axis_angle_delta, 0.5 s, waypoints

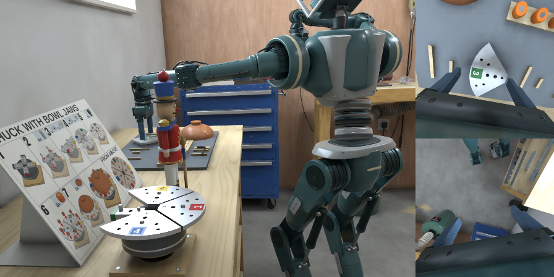R 402 -108 283, 0 0 -100, 0 100 0, 110. L 453 612 52, -1 0 -100, -86 52 1, 102. Base. Camera -964 936 403, 89 -38 -26, -40 -91 -6

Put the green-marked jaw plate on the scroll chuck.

right position: 0.0 0.0 0.0
left position: -0.8 0.6 -0.8; rotation: 0.00 -0.11 0.99 1.0
